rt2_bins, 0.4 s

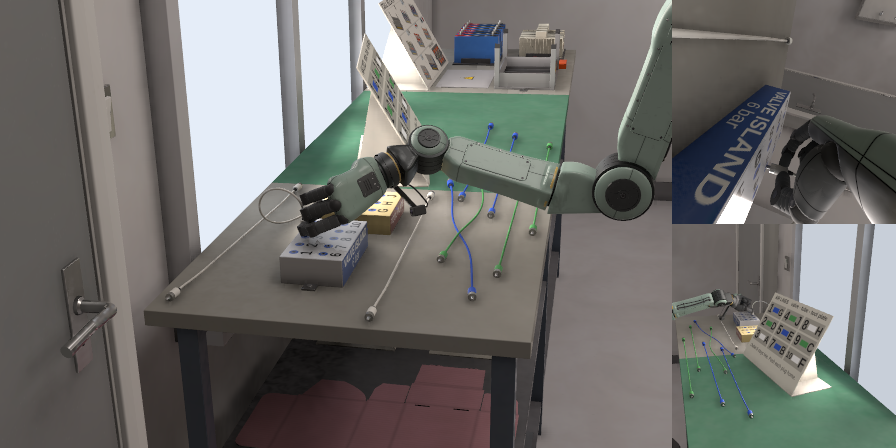R 729 97 79, 92 -4 -40, 5 100 4, 0, tips 24 42 129, 28 68 132, 8 54 76, -14 52 67. Base. Camera 274 1637 673, 23 -91 -35, -97 -23 -4

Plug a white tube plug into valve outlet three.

0 128 128 128 128 128 128 255 129 130 126 128 126 126 128 128 128 128 128 128 128 128 128
